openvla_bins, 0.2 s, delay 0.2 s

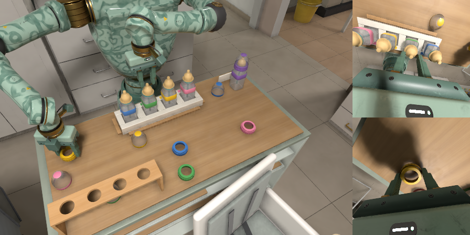R -365 117 808, 1 65 76, 100 4 -4, 54. L -99 -122 818, -1 66 75, -89 34 -31, 31. Base. Camera 725, 0 -65 -76

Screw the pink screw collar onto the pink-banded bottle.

134 98 100 127 127 125 117 159 136 128 128 102 98 94 128 128 128
